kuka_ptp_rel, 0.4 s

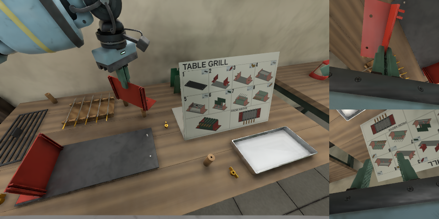R joints 150 76 -75 117 98 -103 43, 440 -384 313, 47 1 -88, -1 100 1, 50. L joints 139 28 -87 87 -76 102 -58, 541 133 208, 1 1 -100, -87 49 0, 3. Torso joints 344. Base. Head 0 47. Camera 215 0 424, 69 0 -73, 0 -100 0

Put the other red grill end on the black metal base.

R: PTP_REL {A1 0.09, A2 -0.10, A3 0.06, A4 -0.10, A5 0.04, A6 -0.10, A7 0.01}
L: PTP_REL {A1 -2.71, A2 9.58, A3 2.33, A4 27.16, A5 1.64, A6 -3.98, A7 -9.94}
L: GRIP(0.0)
